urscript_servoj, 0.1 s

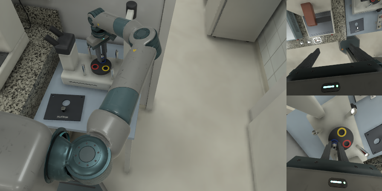R joints 94 15 -111 70 -79 72 -4, 719 -86 122, 0 0 -100, -83 56 0, 24. L joints 0 129 29 119 137 -91 40, 378 362 511, 0 0 -100, 0 -100 0, 128. Torso joints 723. Base. Camera -90 -351 1032, 56 1 -83, 14 -99 8
servoj([1.6453, 0.2652, -1.9437, 1.2229, -1.3814, 1.2635, -0.0631]) # right
rq_move(207) # right
servoj([-0.0085, 2.2573, 0.5078, 2.0767, 2.3930, -1.5839, 0.7018]) # left
rq_move(0) # left
set_torso([0.723])
set_base([0.000, 0.000, 0.0000])

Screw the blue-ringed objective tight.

servoj([1.6707, 0.2563, -1.9926, 1.2233, -1.3367, 1.2286, 0.5826]) # right
rq_move(255) # right
servoj([-0.0082, 2.2579, 0.5083, 2.0738, 2.3941, -1.5861, 0.7000]) # left
set_torso([0.722])
set_base([0.000, 0.000, -0.0003])
